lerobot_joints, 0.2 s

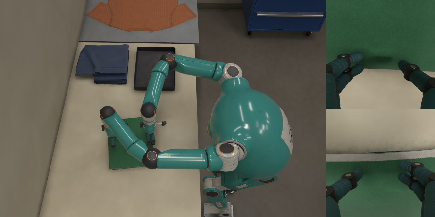R joints 129 33 -84 91 -79 84 161, 468 62 44, 0 0 -100, -25 97 0, 57, tips 0 -38 145, 12 37 147, -12 37 146. L joints 114 39 -62 58 82 -100 -33, 651 109 44, -1 1 -100, -24 97 1, 58, tips 0 38 145, 12 -37 146, -12 -37 147. Torso joints 339. Base. Camera 264 1017 1651, 8 -58 -81, -99 -14 0
{"right_j1.pos": 129.2, "right_j2.pos": 33.0, "right_j3.pos": -83.5, "right_j4.pos": 91.0, "right_j5.pos": -78.6, "right_j6.pos": 84.3, "right_j7.pos": 160.6, "right_grip.pos": 45, "right_thumb_x.pos": 0.0, "right_thumb_y.pos": -37.7, "right_thumb_z.pos": 145.5, "right_index_x.pos": 11.5, "right_index_y.pos": 36.8, "right_index_z.pos": 146.5, "right_middle_x.pos": -11.5, "right_middle_y.pos": 36.7, "right_middle_z.pos": 146.4, "left_j1.pos": 113.6, "left_j2.pos": 39.1, "left_j3.pos": -61.6, "left_j4.pos": 57.8, "left_j5.pos": 82.3, "left_j6.pos": -99.7, "left_j7.pos": -33.2, "left_grip.pos": 46, "left_thumb_x.pos": 0.0, "left_thumb_y.pos": 37.7, "left_thumb_z.pos": 145.3, "left_index_x.pos": 11.5, "left_index_y.pos": -37.1, "left_index_z.pos": 146.2, "left_middle_x.pos": -11.5, "left_middle_y.pos": -36.7, "left_middle_z.pos": 146.6, "t1.pos": 339.4, "forward.pos": 0.0, "left.pos": 0.0, "turn_left.pos": 0.0}

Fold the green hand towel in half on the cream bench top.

{"right_j1.pos": 128.7, "right_j2.pos": 32.6, "right_j3.pos": -83.9, "right_j4.pos": 91.0, "right_j5.pos": -79.2, "right_j6.pos": 83.8, "right_j7.pos": 160.8, "right_grip.pos": 46, "right_thumb_x.pos": 0.0, "right_thumb_y.pos": -38.4, "right_thumb_z.pos": 145.3, "right_index_x.pos": 11.5, "right_index_y.pos": 37.2, "right_index_z.pos": 146.5, "right_middle_x.pos": -11.5, "right_middle_y.pos": 37.0, "right_middle_z.pos": 146.2, "left_j1.pos": 113.0, "left_j2.pos": 38.9, "left_j3.pos": -61.7, "left_j4.pos": 57.7, "left_j5.pos": 82.0, "left_j6.pos": -99.1, "left_j7.pos": -33.2, "left_grip.pos": 46, "left_thumb_x.pos": 0.0, "left_thumb_y.pos": 38.0, "left_thumb_z.pos": 145.4, "left_index_x.pos": 11.5, "left_index_y.pos": -37.4, "left_index_z.pos": 146.3, "left_middle_x.pos": -11.5, "left_middle_y.pos": -37.5, "left_middle_z.pos": 146.5, "t1.pos": 339.4, "forward.pos": -0.2, "left.pos": 0.0, "turn_left.pos": 0.0}
